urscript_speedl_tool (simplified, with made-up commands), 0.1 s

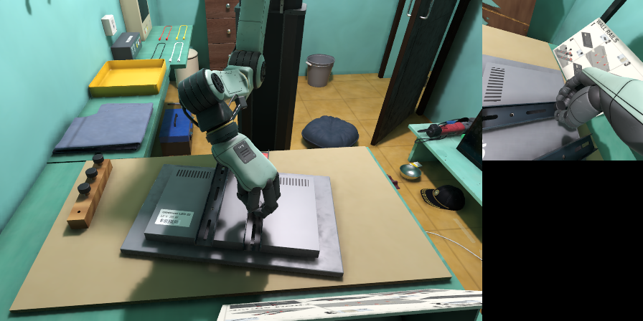R 26 488 463, 0 100 0, 73 0 -69, 18, tips 19 38 148, 31 76 150, 8 74 149, -13 48 76. Base. Camera 595, -1 62 78, 100 1 0

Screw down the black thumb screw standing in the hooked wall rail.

speedl(in_tool([0.003, 0.005, 0.001, -0.01, 0.03, 1.46]), a=5)
rq_move(249)
set_thumb([0.000, 0.000, 0.000])
set_index([0.000, 0.000, 0.000])
set_middle([0.000, 0.000, 0.000])
set_ring([0.000, 0.000, 0.000])
set_base([0.000, 0.000, 0.00])
